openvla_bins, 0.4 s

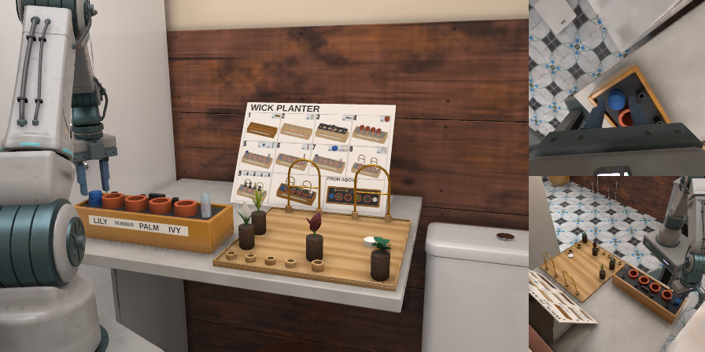R -401 28 1185, 2 97 26, 76 -19 62, 41. Camera 427, -2 -97 -25

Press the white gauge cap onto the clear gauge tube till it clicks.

182 109 110 129 140 131 102
